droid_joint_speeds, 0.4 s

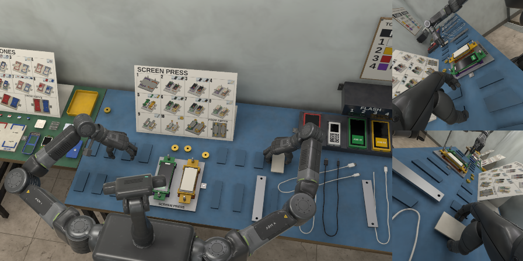R joints 88 51 -70 51 116 -95 -88, 556 -385 18, 0 2 -100, 0 100 2, 55, tips 15 11 124, 24 82 125, 6 81 125, -10 40 66, -21 39 59. L joints 87 65 -63 109 113 -77 -35, 432 220 101, 0 0 -100, -18 98 0, 60, tips 15 -9 125, 24 -84 125, 7 -84 125, -9 -40 66, -21 -39 59. Torso joints 200. Base. Camera -438 -334 1635, 55 15 -82, 19 -98 -6

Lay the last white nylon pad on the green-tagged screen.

[0.00, 0.00, 0.00, 0.00, 0.00, 0.00, 0.00, 0.53, -0.002, -0.005, 0.000, 0.000, -0.011, 0.000, 0.000, -0.001, 0.000, 0.000, 0.000, 0.000, 0.000, 0.000, 0.000, 0.00, 0.00, 0.00, 0.00, 0.00, 0.00, 0.00, 0.38, 0.000, 0.000, 0.000, 0.000, 0.000, 0.000, 0.000, 0.000, 0.000, 0.000, 0.000, 0.000, 0.000, 0.000, 0.000, 0.000, 0.000, 0.000, 0.000]
